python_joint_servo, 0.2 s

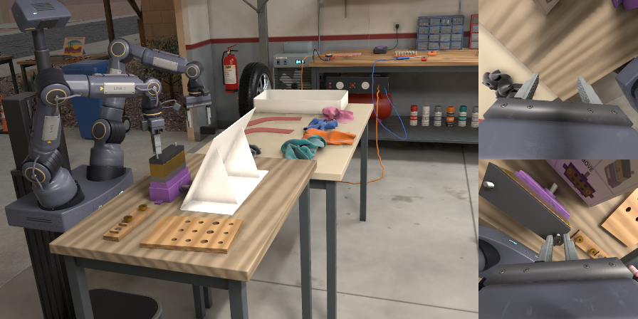R joints -11 30 34 89 -31 81 7, 418 -26 194, 0 0 -100, 71 -71 0, 20. L joints -5 8 -22 95 -17 73 -57, 398 376 181, 0 0 -100, -71 -71 0, 74. Torso joints 509. Base. Camera 1300 -1497 723, -34 88 -33, 94 34 -6
right.servo_j([-0.189, 0.531, 0.591, 1.559, -0.547, 1.418, 0.127])
right.gripper.move(0.020)
left.servo_j([-0.091, 0.131, -0.385, 1.657, -0.296, 1.269, -0.998])
left.gripper.move(0.074)
torso.move(0.509)
base.move(0.000, 0.000, 0.000)

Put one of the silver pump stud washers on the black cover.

right.servo_j([-0.181, 0.538, 0.598, 1.566, -0.556, 1.408, 0.132])
right.gripper.move(0.000)
left.servo_j([-0.092, 0.130, -0.385, 1.657, -0.296, 1.270, -0.998])
